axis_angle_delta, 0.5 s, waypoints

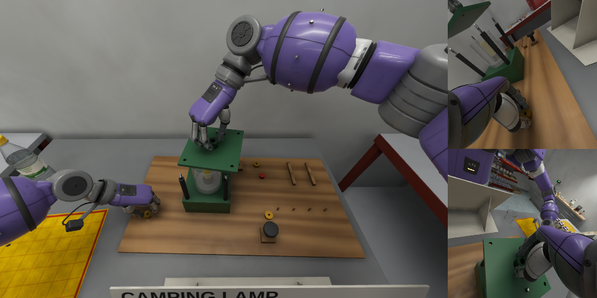R 481 28 986, -1 0 -100, -61 79 1, 18, tips 15 28 124, 24 60 126, 6 61 125, -11 43 56. L 401 236 756, 0 0 -100, -34 94 0, 15, tips 15 -28 125, 24 -59 126, 6 -56 126, -10 -43 56. Base. Head 0 47. Camera 174 0 1288, 68 0 -73, 0 -100 0

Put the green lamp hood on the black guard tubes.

right position: -0.5 2.2 -2.3; rotation: 0.00 -0.02 1.00 12.3; gripper: 0.3; thumb: 0.2 1.7 -0.5; index: -0.2 -1.1 -0.4; middle: 0.0 -0.7 -0.3; ring: 0.0 0.0 0.0
left position: 0.0 0.0 0.0; gripper: 0.0; thumb: 0.4 -2.0 -0.6; index: -0.3 1.3 -0.5; middle: 0.0 0.8 -0.3; ring: 0.0 0.0 0.0
base: 0.0 0.0 0.0
